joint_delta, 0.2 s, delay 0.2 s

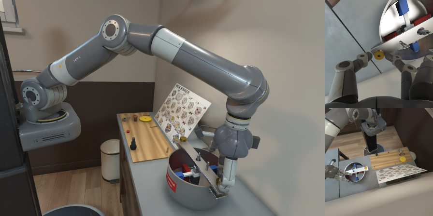R joints 46 49 -21 62 -8 85 -130, 436 -585 163, 0 0 -100, 77 64 0, 35, tips 0 -31 176, 30 125 157, 0 28 179, -30 123 158. Torso joints 778. Camera 24 -788 525, 58 73 -36, 80 -59 9

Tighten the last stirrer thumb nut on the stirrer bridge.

R512498524504486489414501t500500500i500500500m500499500r500501499
